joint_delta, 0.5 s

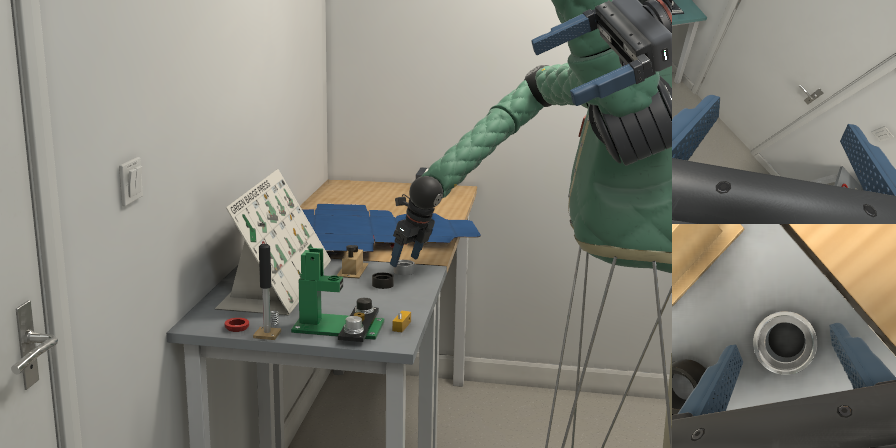R joints 68 74 -105 120 -138 63 94, 589 -458 41, 29 -17 -94, -51 -86 0, 80. L joints 154 9 72 128 90 96 -104, 219 760 705, 88 25 -40, 41 -82 40, 110. Torso joints 807. Base. Camera 235 1937 842, 21 -94 -28, -98 -22 -1

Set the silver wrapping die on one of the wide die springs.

R484490499484486487507500 B500500500
